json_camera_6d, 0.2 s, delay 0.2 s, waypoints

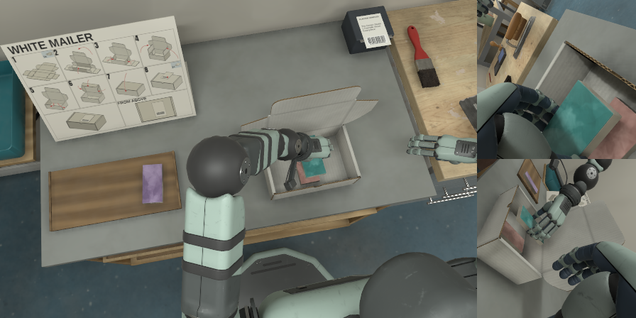R 447 -13 869, -21 1 98, -95 -25 -21, 67, tips 12 -1 105, 18 79 105, 3 79 106, -10 80 102. L 192 -5 963, -3 18 98, -98 19 -7, 49, tips 13 -8 104, 17 -70 105, 4 -71 105, -10 -71 102. Base. Camera 1006, -1 -31 -95
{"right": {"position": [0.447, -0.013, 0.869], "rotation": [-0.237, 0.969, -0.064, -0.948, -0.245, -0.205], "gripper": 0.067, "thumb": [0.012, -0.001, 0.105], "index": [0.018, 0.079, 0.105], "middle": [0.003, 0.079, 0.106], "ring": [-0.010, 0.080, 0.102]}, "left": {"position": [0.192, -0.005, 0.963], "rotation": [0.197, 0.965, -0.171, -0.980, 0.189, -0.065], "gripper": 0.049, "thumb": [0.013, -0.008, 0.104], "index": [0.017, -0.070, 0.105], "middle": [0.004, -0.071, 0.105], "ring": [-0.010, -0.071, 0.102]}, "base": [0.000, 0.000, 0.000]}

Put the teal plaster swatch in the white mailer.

{"right": {"position": [0.446, -0.013, 0.869], "rotation": [-0.237, 0.969, -0.063, -0.948, -0.245, -0.204], "gripper": 0.067, "thumb": [0.012, -0.001, 0.105], "index": [0.018, 0.079, 0.105], "middle": [0.003, 0.079, 0.106], "ring": [-0.010, 0.080, 0.102]}, "left": {"position": [0.197, 0.010, 1.011], "rotation": [0.197, 0.965, -0.172, -0.980, 0.189, -0.065], "gripper": 0.036, "thumb": [0.014, -0.034, 0.099], "index": [0.017, -0.055, 0.103], "middle": [0.003, -0.062, 0.103], "ring": [-0.011, -0.068, 0.102]}, "base": [0.000, 0.000, 0.000]}
